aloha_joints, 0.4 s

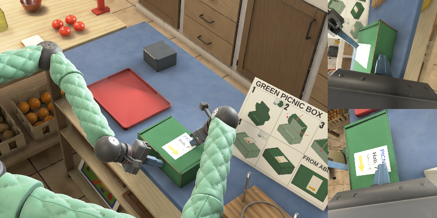R joints 75 68 -76 96 -67 79 -57, 761 -427 96, -5 51 -86, 99 -11 -12, 0. L joints 81 -1 -100 107 -159 74 11, 626 -383 62, 69 -47 -55, -58 11 -81, 0. Torso joints 645. Base. Camera -130 -1064 1260, 55 49 -68, 67 -74 2
[1.419, -0.012, -1.742, 1.875, -2.774, 1.295, 0.195, 0.00, 1.312, 1.183, -1.330, 1.683, -1.168, 1.377, -0.991, 0.00, 0.645, 0.000, 0.000, 0.000]

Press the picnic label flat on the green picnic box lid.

[1.420, -0.013, -1.741, 1.873, -2.771, 1.293, 0.193, 0.00, 1.309, 1.267, -1.354, 1.825, -1.170, 1.326, -0.946, 0.00, 0.644, 0.000, 0.000, 0.000]
